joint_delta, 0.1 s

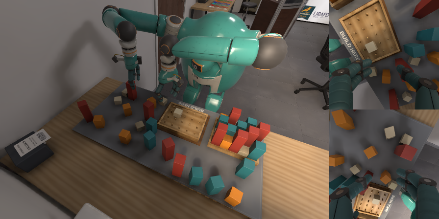R joints 103 86 -62 120 -76 94 33, 433 -262 950, 0 1 -100, -90 -44 0, 54, tips 0 -36 145, 12 35 146, -12 35 146. L joints 131 30 -85 92 -72 82 64, 428 -81 937, 0 1 -100, 92 -40 -1, 55, tips 0 36 146, 12 -35 147, -12 -35 147. Torso joints 397. Base. Camera 900 151 1406, -61 -31 -73, -48 88 2

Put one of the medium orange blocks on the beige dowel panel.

R461557508463493490352501t500500500i500500500m500500500 L508416503434497495519501t500500500i500500500m500500500 B500500500
